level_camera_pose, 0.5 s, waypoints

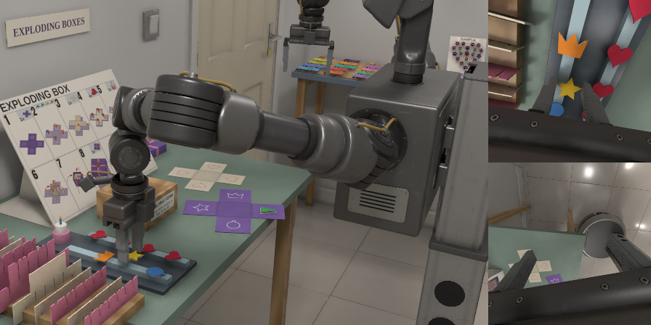R 198 380 1756, 0 100 0, 99 0 -10, 110. L -190 605 1064, 0 100 0, 40 0 92, 38. Base. Camera 653, 2 36 93, 100 -5 0
R550595689500600500599500490110 L452651516500600500540500592038 B500500500

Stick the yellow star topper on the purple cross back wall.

L470647563500600500516500599036
